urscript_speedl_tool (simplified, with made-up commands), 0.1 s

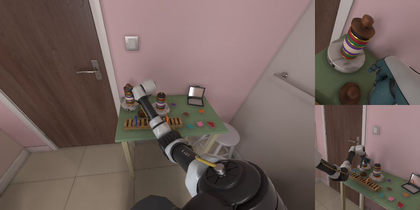R -85 537 636, -8 100 -2, -21 0 98, 56, tips 15 -2 124, 15 96 126, 6 43 74, -10 40 66, -22 39 59. Head -41 38. Camera 650, 3 66 75, 100 -4 0

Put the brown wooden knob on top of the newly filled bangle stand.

speedl(in_tool([-0.003, 0.000, 0.049, 0.01, -0.20, -0.02]), a=5)
rq_move(104)
set_thumb([0.000, 0.000, 0.000])
set_index([0.000, 0.000, 0.000])
set_middle([0.000, 0.000, 0.000])
set_ring([0.000, 0.000, 0.000])
set_little([0.000, 0.000, 0.000])
set_head([0.00, 0.00])
